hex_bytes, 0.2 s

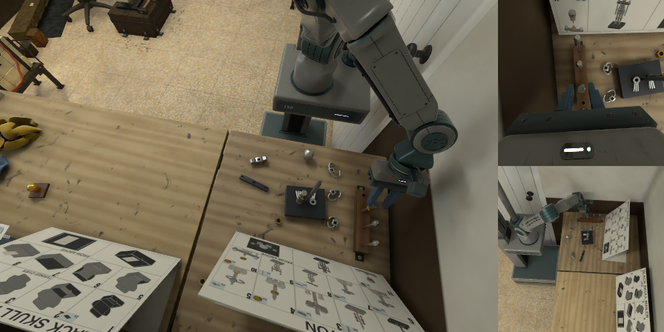R 326 590 164, -8 92 -38, -98 0 21, 28. Base. Camera 1526, -2 91 42, 100 2 0

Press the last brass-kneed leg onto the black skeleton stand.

7CA806870800800800BFD800800800
